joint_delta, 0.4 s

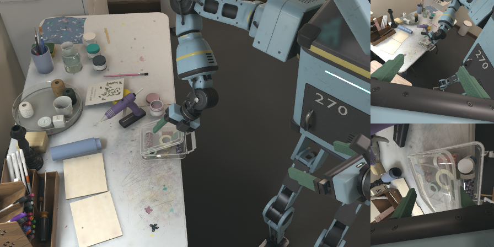R joints 33 88 -78 128 1 -66 36, 267 -503 73, 44 -45 -78, -56 55 -63, 68. L joints 85 27 -36 105 -65 86 -27, 389 36 524, -24 -82 -52, -96 29 0, 110. Torso joints 489. Camera 934 163 1201, -50 -43 -75, -65 76 0

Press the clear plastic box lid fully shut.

R494485496488486494504500
